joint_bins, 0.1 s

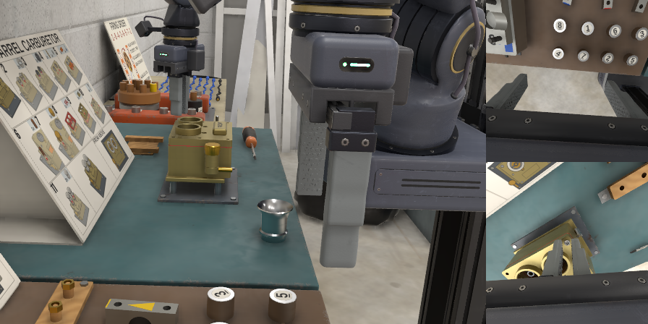R joints -36 40 -23 110 -8 39 49, 418 -92 914, 0 0 -100, -44 -90 0, 12. L joints 39 14 -23 93 -5 57 -59, 260 587 988, 0 0 -100, 0 -100 0, 110. Torso joints 542. Base. Camera 331 936 1128, -4 -95 -30, -100 3 5

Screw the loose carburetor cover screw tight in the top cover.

136 126 138 128 119 129 97 28 128 128 128 128 128 128 128 255 128 128 128 128
